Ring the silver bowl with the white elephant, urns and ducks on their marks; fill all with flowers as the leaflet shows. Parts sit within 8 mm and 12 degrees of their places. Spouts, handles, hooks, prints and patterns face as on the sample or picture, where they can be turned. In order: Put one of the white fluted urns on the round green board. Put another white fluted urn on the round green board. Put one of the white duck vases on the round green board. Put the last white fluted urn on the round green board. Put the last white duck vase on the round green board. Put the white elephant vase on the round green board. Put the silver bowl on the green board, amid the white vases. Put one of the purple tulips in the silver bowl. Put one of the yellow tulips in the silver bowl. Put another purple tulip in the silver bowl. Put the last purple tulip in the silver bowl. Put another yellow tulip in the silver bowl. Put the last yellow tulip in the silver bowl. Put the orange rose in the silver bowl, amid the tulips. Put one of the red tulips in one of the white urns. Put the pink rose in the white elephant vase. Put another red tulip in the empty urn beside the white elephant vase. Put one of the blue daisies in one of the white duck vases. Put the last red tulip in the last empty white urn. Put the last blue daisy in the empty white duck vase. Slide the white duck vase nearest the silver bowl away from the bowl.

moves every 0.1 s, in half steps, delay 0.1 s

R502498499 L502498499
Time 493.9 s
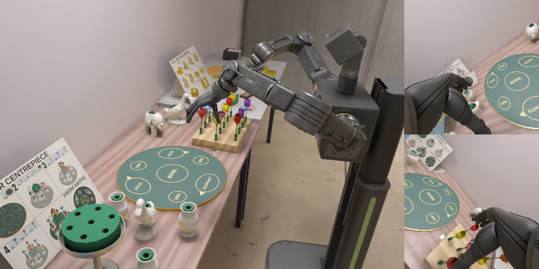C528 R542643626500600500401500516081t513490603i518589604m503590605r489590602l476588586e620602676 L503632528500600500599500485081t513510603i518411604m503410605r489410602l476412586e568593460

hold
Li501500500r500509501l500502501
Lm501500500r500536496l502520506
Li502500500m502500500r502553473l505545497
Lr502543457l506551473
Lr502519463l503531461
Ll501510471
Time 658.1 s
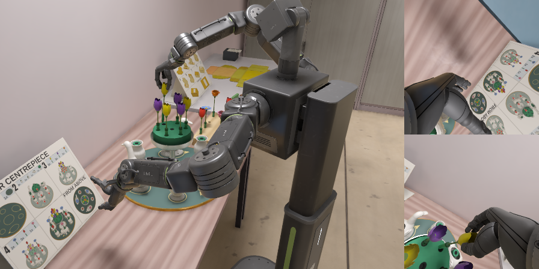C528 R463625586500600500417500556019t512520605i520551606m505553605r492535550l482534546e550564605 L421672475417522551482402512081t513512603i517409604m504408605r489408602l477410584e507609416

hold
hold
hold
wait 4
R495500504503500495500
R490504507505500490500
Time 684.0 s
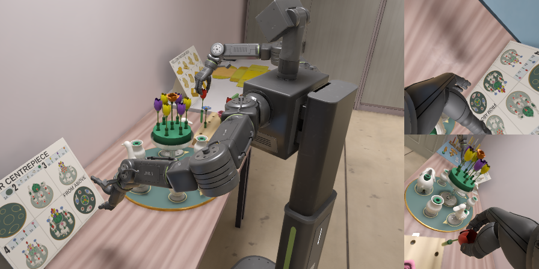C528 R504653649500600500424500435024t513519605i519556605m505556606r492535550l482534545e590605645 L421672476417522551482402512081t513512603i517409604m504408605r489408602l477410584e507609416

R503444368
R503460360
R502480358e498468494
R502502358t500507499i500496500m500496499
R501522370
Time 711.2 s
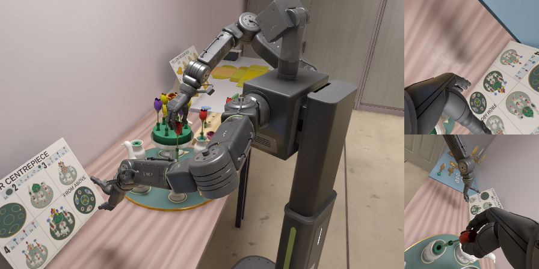C528 R480645536501600501424501435021t512522604i520555605m505555605r492535549l482535545e544571604 L421672475417522551482402512081t513512603i517409604m504408605r489408602l477410584e507609416

R501518496498500501500e487518498
R502506499t500504500i500498500m500499500e496508499
Rl500499500
Rm500498499r500500501l500499501
R502498501t500505499i500496499m500496499
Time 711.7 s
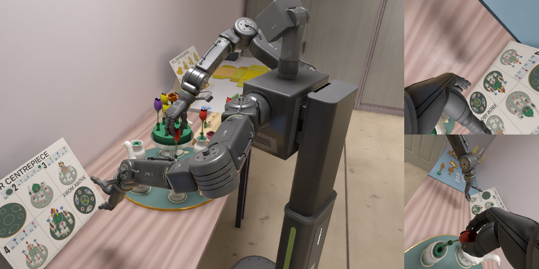C528 R479649534500600500424500435022t512522605i520555605m505556606r492535549l482534545e540575603 L421672475417522551482402512081t513512603i517409604m504408605r489408602l477410584e507609416

hold
hold
hold
hold
hold
R504498501
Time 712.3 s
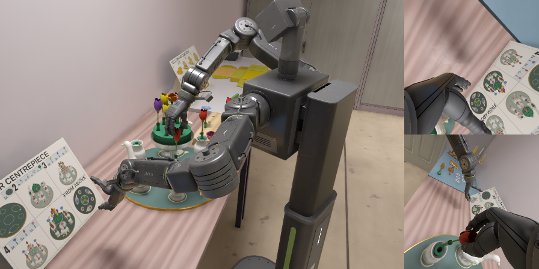C528 R479649535500600500424500435021t512521605i520554605m505555606r492535550l482534546e541575603 L421672475417522551482402512081t513512603i517409604m504408605r489408602l477410584e507609416

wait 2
R509502502504500501500
R511504503508500500500e497502497
R511508501508500500500e494510500
R508510500e491520505
R504512501502500499500e490524507
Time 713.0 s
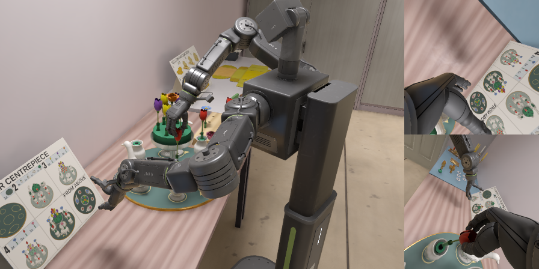C528 R480649535501600503424502435021t512521605i520554605m505555606r492535550l482534546e540575603 L421672475417522551482402512081t513512603i517409604m504408605r489408602l477410584e507609416

R502514501e490526509
R502516501t502506499i499498500m500498499e490528507
R504518501e492526509
R504512499e493520504
hold
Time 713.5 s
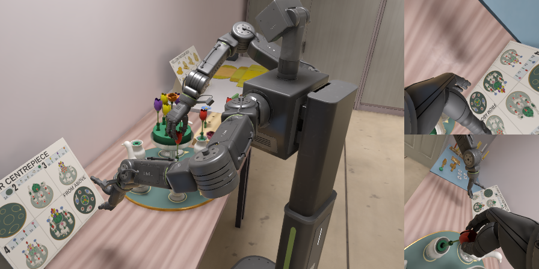C528 R480653535501600504424503435021t513521605i520555606m505555606r492535550l482534546e539580605 L421672475417522551482402512081t513512603i517409604m504408605r489408602l477410584e507609416

hold
hold
R502508501
R502518501e492520502
R502526499e489534505
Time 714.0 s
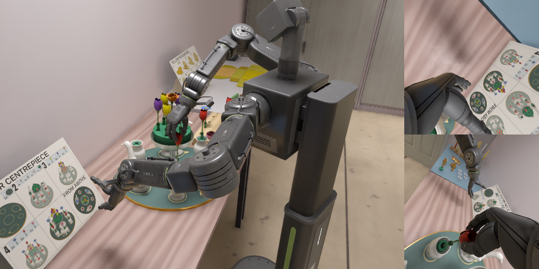C528 R480654535501600504424503435021t513522605i520555606m505555606r492535550l482534546e538582606 L421672475417522551482402512081t513512603i517409604m504408605r489408602l477410584e507609416

R502530499e488540508
R502530501t500506499i500496499e490538509
R502530501e490538507
R502526501t500507498m500497499e492536507
R502522499r500500499l500500499e493532506
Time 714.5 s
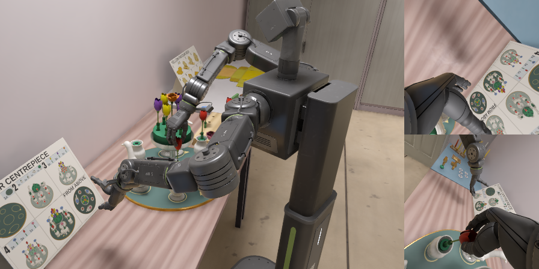C528 R480659535501600503424503435021t512522605i520554606m505555605r492535550l482534546e537588607 L421672475417522551482402512081t513512603i517409604m504408605r489408602l477410584e507609416

R504514499t501507498e495524504
Re496514499
hold
hold
hold
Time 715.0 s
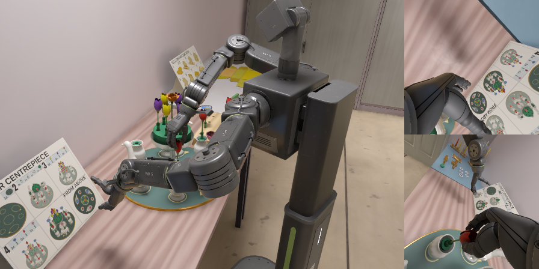C528 R480662535501600504424503435020t512522604i520554605m505555605r492535549l482534545e536592608 L421672475417522551482402512081t513512603i517409604m504408605r489408602l477410584e507609416

R502500501t500503500i500498500m500498500e498510501
R502498501t500499500i500499500m500500501e499514504
Ri500501500m500501500e497522505
R502496499t500499500i500502500m500502500e497524505
R504480499t500498500i500503500m500503499e500522508
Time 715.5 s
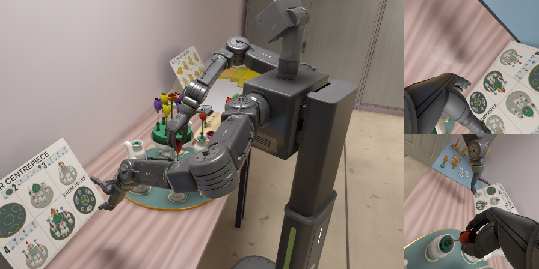C528 R480662535501600504424503435022t512520604i520555606m505555606r492535549l482534545e536594609 L421672475417522551482402512081t513512603i517409604m504408605r489408602l477410584e507609416

R504460501t500497500i500503500m500503500e503516510
R505426503t500492500i500510500m500509500r500500502l500500501e510490512
R507396508t501487500i500515500m500514500r500499504
R513374515500502500500t501483501i500518500m500517500l500500501
R521368527500504500500t500484500i500515499m500515499r500499504l500500501
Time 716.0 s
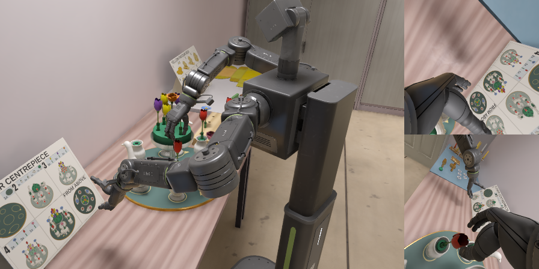C528 R480649536501600504424503435046t512510604i520568606m505568606r492534552l482534546e538595612 L421672475417522551482402512081t513512603i517409604m504408605r489408602l477410584e507609416

R531376549500506500500t500491500m500510500r500500502l500500501
R544392572500508500500m500505500r500500502l500500501
R557420596500508500500l501499503e582468568
R566446612500510500500l501499503e595482576
R571470621500512500500e605498580
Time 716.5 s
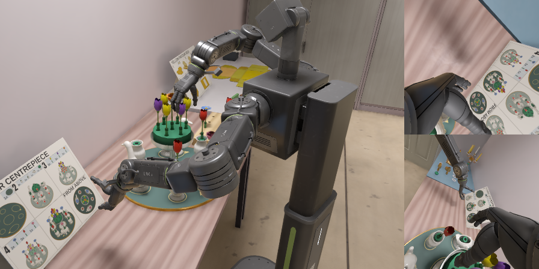C528 R488627548501600503421503439070t512498605i520580605m505581605r492534555l482533548e549585620 L421672475417522551482402512081t513512603i517409604m504408605r489408602l477410584e507609416

R572486623499512498500l500500501e609512579
R572500625499512498500e616522574
R573510627499512498500e620530567
R575518626499512498500e626536559
R575522626500512500500
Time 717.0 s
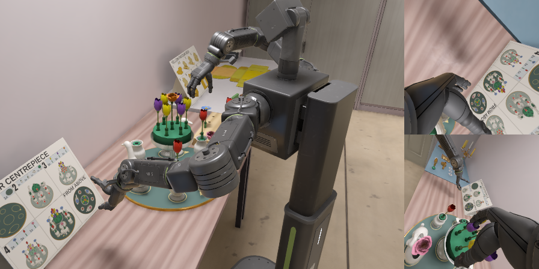C528 R502625573501600502416502446070t512498605i520580605m505581605r492534555l482533550e572587636 L421672475417522551482402512081t513512603i517409604m504408605r489408602l477410584e507609416

R574526624500512500500
R572530625502512499500
R572534623501514498500
R572538623501514498500
R572540623499512498500e618542497
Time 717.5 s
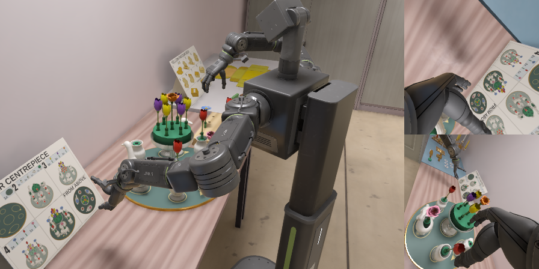C528 R516630599500600502412501453070t512498605i520580605m505581605r492534555l482533550e598596644 L421672475417522551482402512081t513512603i517409604m504408605r489408602l477410584e507609416

R572542623499512498500e616536489
R571544621500512500500
R570548619500512500500
R570552617500514500500
R568552618502514499500
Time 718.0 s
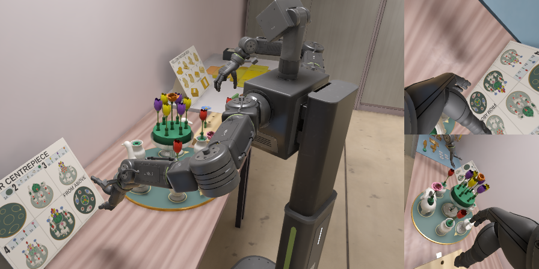C528 R530639623501600501408501461070t512498605i520580605m505581605r492534555l482533550e622604642 L421672475417522551482402512081t513512603i517409604m504408605r489408602l477410584e507609416

R567554616502512499500
R567558614502512499500
R566562612500512500500
R566566610500512500500
R563570609500514500500
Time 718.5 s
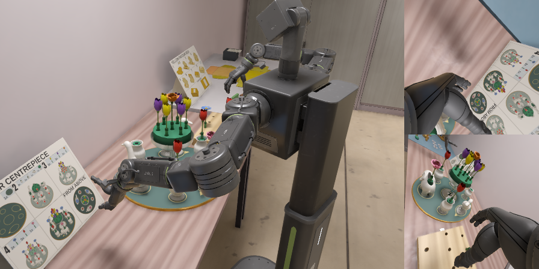C528 R543651647500600500405500469070t512498605i520580605m505581605r492534555l482533550e635610637 L421672476417522551482402512081t513512603i517409604m504408605r489408602l477410584e507609416

R562576605502514499500
R558582600502514499500
R556586592502512499500
R548578578502510499500
R537566562502510499500
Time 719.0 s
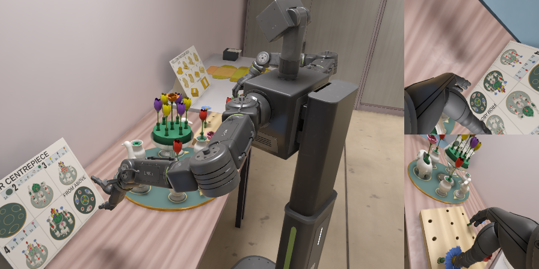C528 R555668668500600500403500478070t512498605i520580605m505581605r492534555l482533550e638612635 L421672476417522551482402512081t513512603i517409604m504408605r489408602l477410584e507609416

R524542539
hold
hold
hold
hold
hold
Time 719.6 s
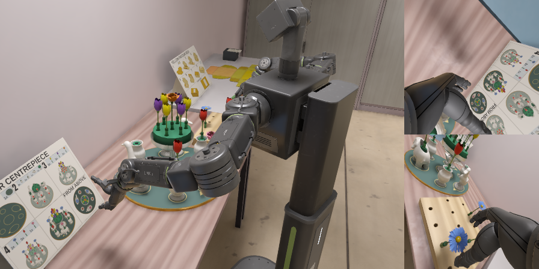C528 R559675675500600500402500481070t512498605i520580605m505581605r492534555l482533550e637614636 L421672476417522551482402512081t513512603i517409604m504408605r489408602l477410584e507609416

hold
R499500496
hold
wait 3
R501526496t500504500i500493501m500495500
R500550494
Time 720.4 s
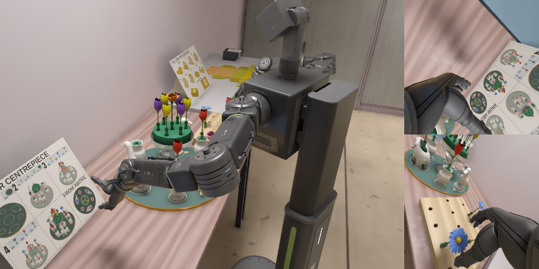C528 R558675674500600500402500481070t512498605i520580605m505581605r492534555l482533550e637614636 L421672476417522551482402512081t513512603i517409604m504408605r489408602l477410584e507609416

R500564494t500504500i500494500m500495500
R501556496t500504500i500497500m500495500e486508508
R501536498t500504500i500496500m500495500e491502505
Rt500504500i500495500m500495500
R501506498t500504500m500495500
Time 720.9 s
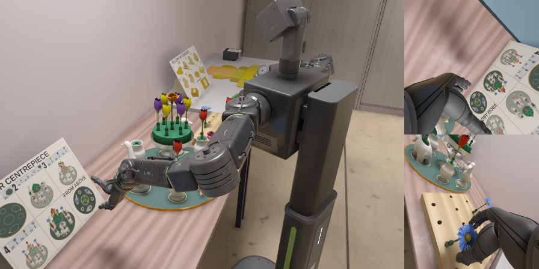C528 R558685674500600500402500481055t513504605i520572606m505573605r492534555l482533550e635616637 L421672476417522551482402512081t513512603i517409604m504408605r489408602l477410584e507609416

Rt500504500i500495500m500495500
Rt500504500i500495500m500495500
R502498499t500499500i500495500m500495500
Rt500502500i500499500m500499500
R502498499t500508499i499498499m500498499r500500498l500500499
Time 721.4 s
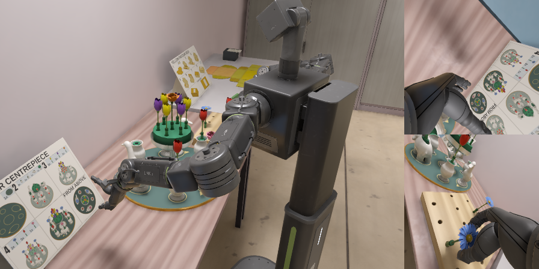C528 R558686673500600500402500481047t513506605i520565606m505566606r492534555l482533550e634616637 L421672476417522551482402512081t513512603i517409604m504408605r489408602l477410584e507609416

R502488499l501500498
R502468499498500501500t500509500i499497500m500497499r500500497
R500438500i500496500m500496499l501500498
R499408498t500507500r499500498l500500498
R493384498r499500498l500500498
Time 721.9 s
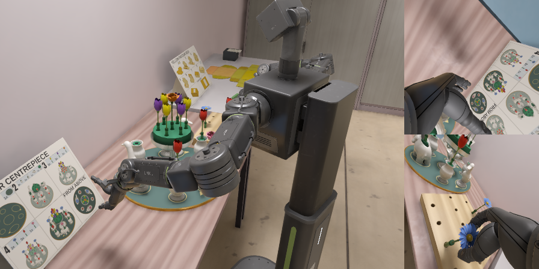C528 R558682674500600500402500481044t513509605i520565605m505566605r492534553l483533548e635615637 L421672476417522551482402512081t513512603i517409604m504408605r489408602l477410584e507609416

R486370496r500500498
R471368494
R451376489
R427392484m500498500r500501499l500501499
R406410478e435476527
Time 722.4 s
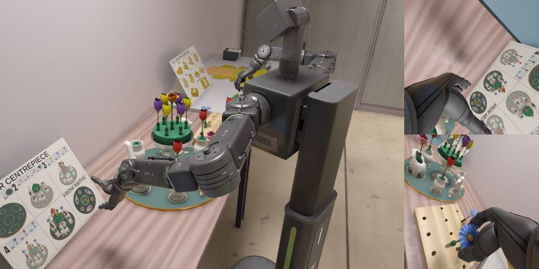C528 R554657673500600500402500481043t512509605i520564605m505565605r492534550l482533546e636611637 L421672476417521551482402512081t513512603i517409604m504408605r489408602l477410584e507609416

R389428470e422474531
R381444464501500502500e417472529
R377458457t501508500i500495500m500496500r500501499
R375468451
R375474443
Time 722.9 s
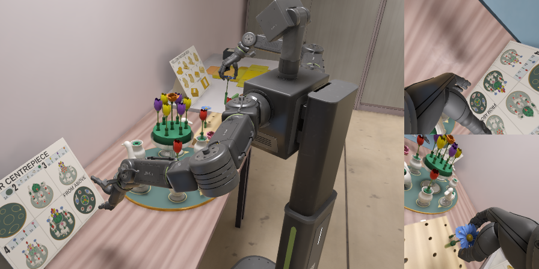C528 R532642667500600500402500481042t512510605i520564605m505565605r492535549l482534545e620606643 L421672476417522551482402512081t513512603i517409604m504408605r489408602l477410584e507609416

R378480438
R380486433e404484507
R383494428e402482502
R386500423e399482496
R388506418e404488491
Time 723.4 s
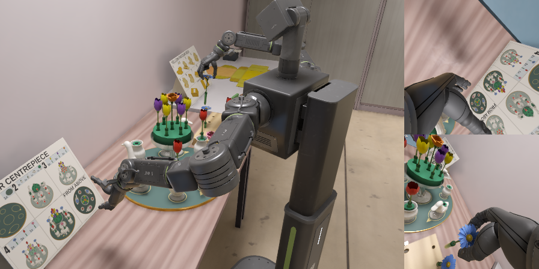C528 R506639655501600500402500481041t513510605i520563606m505564605r492536549l482534545e600603645 L421672476417522551482402512081t513512603i517409604m504408605r489408602l477410584e507609416

R394512415e404492486
R396516410e401494481
R402524408e408496477
R407532404
R415542404
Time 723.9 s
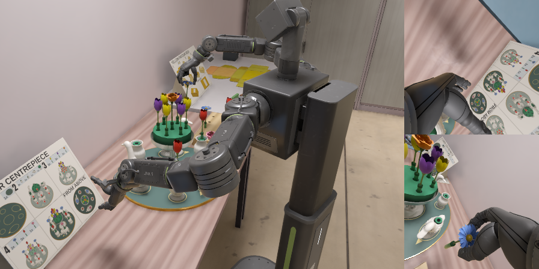C528 R483641638501600500402501481040t513510605i520563606m505563605r492536549l482534545e580601643 L421672475417522551482402512081t513512603i517409604m504408605r489408602l477410584e507609416

R422556404
R435560413
R450558429e440520472
R467544451e458514479
R484526473e478508488
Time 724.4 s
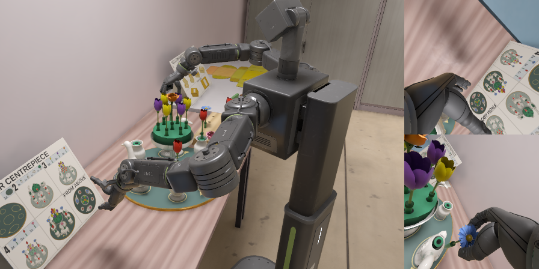C528 R467652619501600500402501481040t513511605i520562606m505563605r492536549l482534545e563604636 L421672475417522551482402512081t513512603i517409604m504408605r489408602l477410584e507609416

Re490506495
hold
hold
hold
hold
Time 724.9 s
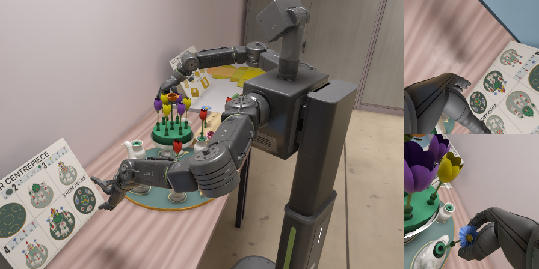C528 R465655616500600500402500481039t513511605i520562606m505563605r492536549l482534545e561605635 L421672475417522551482402512081t513512603i517409604m504408605r489408602l477410584e507609416

hold
R504498501
Rt500508498i499495499m500496499
hold
R504498501
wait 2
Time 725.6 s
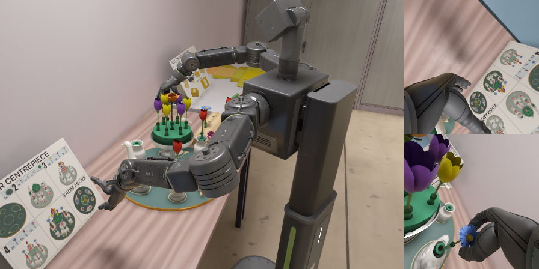C528 R465655616500600500402500481037t512512604i520561605m505562605r492536549l482534545e561605635 L421672475417522551482402512081t513512603i517409604m504408605r489408602l477410584e507609416

hold
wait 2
R501502498495500497500
R500506494490500495500
R500510494490500495500
R501512496
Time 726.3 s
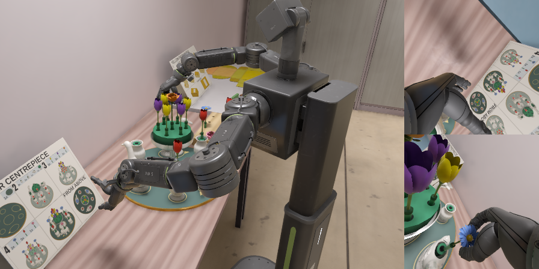C528 R465656616502600497402501481037t512512604i520561605m505562605r492536549l482534545e560605635 L421672475417522551482402512081t513512603i517409604m504408605r489408602l477410584e507609416

R502514499
R504516499
R504518499
R504518499
hold
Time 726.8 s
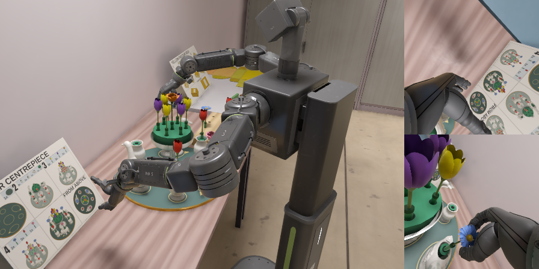C528 R465659615503600495402502481036t512512604i520561605m505562605r492536549l482534545e560608635 L421672475417522551482402512081t513512603i517409604m504408605r489408602l477410584e507609416

R502506501
hold
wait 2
R504504499
R504510499
R504516499502498499500
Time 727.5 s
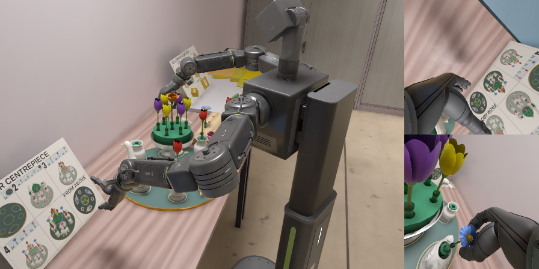C528 R464661615503600495402502481036t512513604i520560605m505562605r492536549l482534545e559609635 L421672475417522551482402512081t513512603i517409604m504408605r489408602l477410584e507609416

R502516501
R502512501
R504506501500500500500t501507500i500496500
R504502499
hold
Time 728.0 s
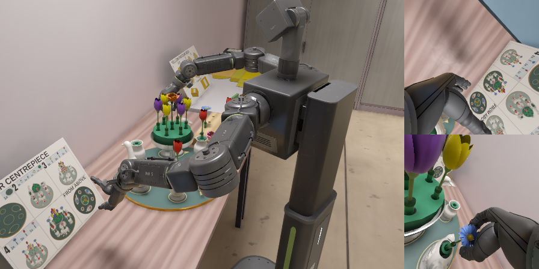C528 R465664615503600496402502481034t512513604i520560605m505561605r492536549l482534545e559610634 L421672475417522551482402512081t513512603i517409604m504408605r489408602l477410584e507609416

hold
R502506499e495500497
R502514499500502500500e497500497
R502522501
R502524501
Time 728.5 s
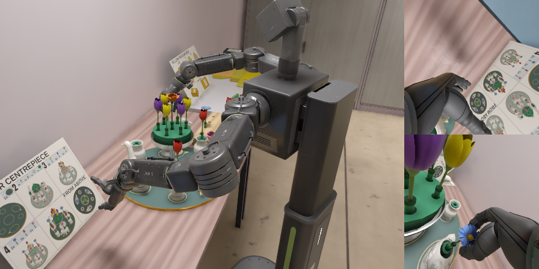C528 R465665615503600496402503481034t513514604i520560605m505561605r492536549l482534545e559610634 L421672475417522551482402512081t513512603i517409604m504408605r489408602l477410584e507609416

R502522501
R502518501
R502512499
hold
hold
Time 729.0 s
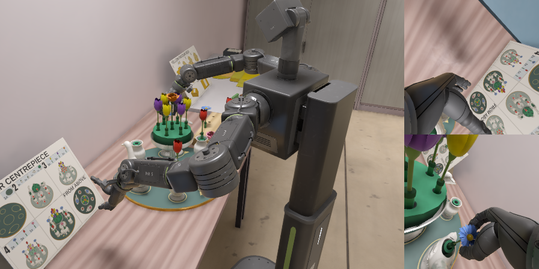C528 R464669615503600496402503482034t513514604i520560605m505561605r492536549l482534545e558612634 L421672475417522551482402512081t513512603i517409604m504408605r489408602l477410584e507609416

hold
R504508501499500502500
R504512501
R504512501
hold
hold
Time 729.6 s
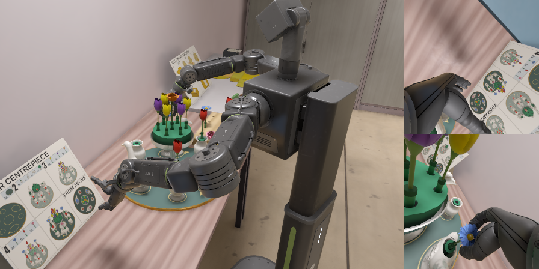C528 R465670615503600495402502482033t513514604i520560605m505560605r492536549l482534545e559613634 L421672475417522551482402512081t513512603i517409604m504408605r489408602l477410584e507609416

hold
R502502501t500505499i500497499m500499500
R502498501t500501500i500499500
Rt500499500i500501500m500501500
Rt500499500i500502500m500502500
Rt500499500i500502500m500503500
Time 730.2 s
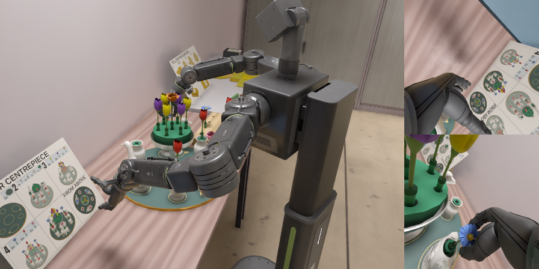C528 R465671615503600495402502482036t512512604i520561605m505561605r492536549l482534545e559613634 L421672475417522551482402512081t513512603i517409604m504408605r489408602l477410584e507609416

R502496501t500498500i500502500m500503500
Rt500494500i500507500m500506500r500500501l500500501
R502494501t500490500i500513500m500512500r500500502l500499502
R502480501t500488500i500515500m500514500r499500503l500498502
R505460503t500493500r500499504l501499502
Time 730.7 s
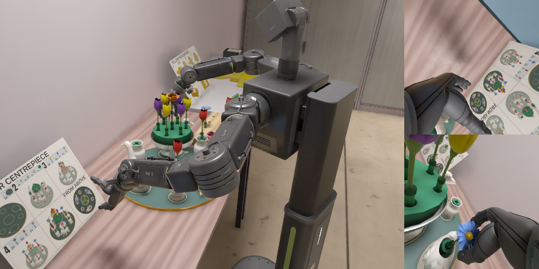C528 R464670615502600495402502482055t512504604i520572606m505571605r492535550l482533546e559613634 L421672475417522551482402512081t513512603i517409604m504408605r489408602l477410584e507609416

R509428510500502500500m500505500r500498503l500500501
R521404521500504500500r500499503l500500501e524446512
R542400544500508500500l500500502
R567412566502512501500
R587436583502516501500
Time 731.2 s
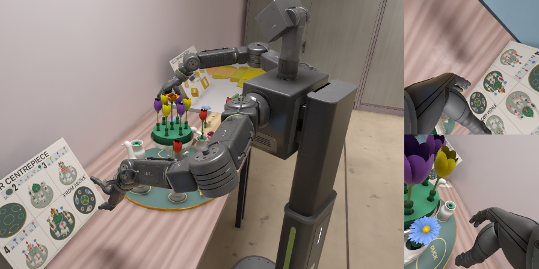C528 R468655620502600496401501484067t512499604i520579605m505579605r492534555l482532549e563606636 L421672475417522551482402512081t513512603i517409604m504408605r489408602l477410584e507609416

R599454594502518501500
R602472599500518500500l500501501e605488532
R605482601500518500500
R605492603502518499500
R607498602502518499500
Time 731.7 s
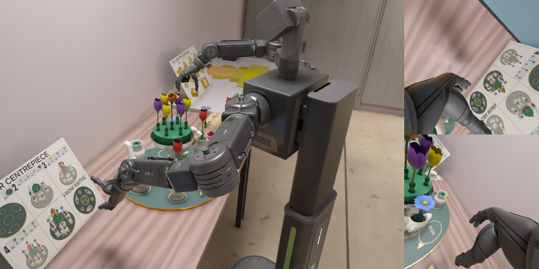C528 R488647639500600497400500497067t512499604i520579605m505579605r492534555l482533550e583601643 L421672475417521551482402512081t513512603i517409604m504408605r489408602l477410584e507609416

R607506602502518499500
R607514600502518499500e593514504
R605522601502518499500e585516500
R602528599502518499500e578514496
R602536597502518499500
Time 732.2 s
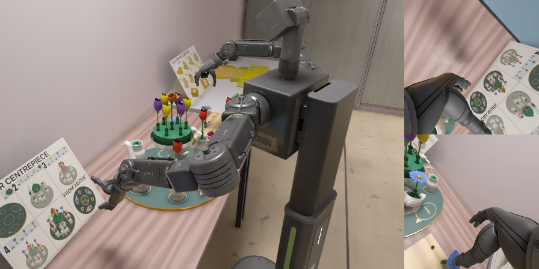C528 R509649660500600498400500510067t512499604i520579605m505579605r492534555l482533550e604604645 L421672475417522551482402512081t513512603i517409604m504408605r489408602l477410584e507609416

R602542597502518499500
R599548596502520499500
R597554595502520499500
R592566587504520499500
R584574580504518499500
